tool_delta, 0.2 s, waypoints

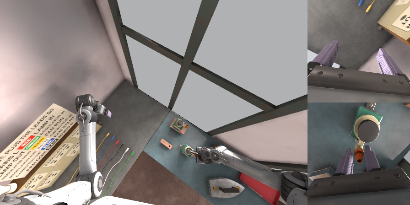R 302 982 -19, 0 100 0, 10 0 99, 31. L -331 783 227, 0 100 0, -99 0 16, 94. Base. Camera 1097, 0 93 36, 100 0 0

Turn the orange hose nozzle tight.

R500500500500500503486 L500500499 B500500500
